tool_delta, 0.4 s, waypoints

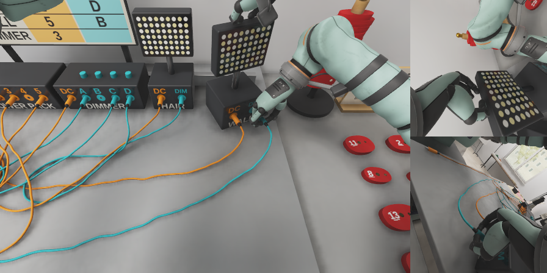R 139 361 318, 0 100 1, -93 0 -37, 0, tips 14 30 89, 16 48 90, 6 37 53. L 72 161 410, -35 82 45, -78 0 -62, 8, tips 15 -25 91, 15 -54 91, 5 -37 62. Base. Head 0 34. Camera 1204, 0 79 61, 100 0 0

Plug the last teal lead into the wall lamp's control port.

R492498508500500501500t503518490i504482486m500500500 L506501508500500500501t500500500i500500500m500500500 B500500500 E499499
